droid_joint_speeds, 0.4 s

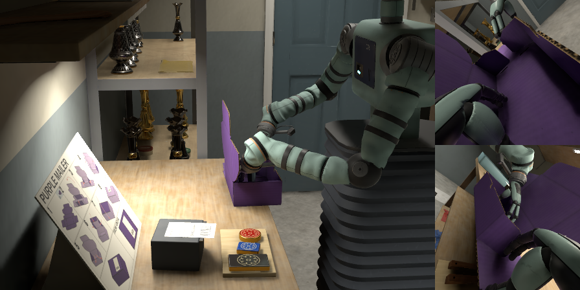R joints 6 48 -34 112 69 -40 -13, 368 -166 827, 15 20 -97, 57 78 25, 50, tips 13 8 104, 17 71 105, 3 70 105. L joints 23 14 -27 89 65 -79 -19, 438 45 812, 7 0 -100, -33 94 -3, 81, tips 13 12 102, 18 -89 104, 4 -90 105. Torso joints 318. Base. Camera 615 1579 1452, -6 -95 -30, -100 6 0

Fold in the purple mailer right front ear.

[-0.30, -0.79, 0.26, 0.20, -1.15, -0.53, 1.42, 0.37, 0.000, 0.000, 0.000, 0.000, 0.000, 0.000, 0.000, -0.003, 0.000, 0.00, 0.00, 0.00, 0.00, 0.00, 0.00, 0.00, 0.09, 0.000, 0.000, 0.000, 0.000, 0.000, 0.000, 0.000, 0.000, 0.000, 0.000, 0.000, 0.000, 0.000]
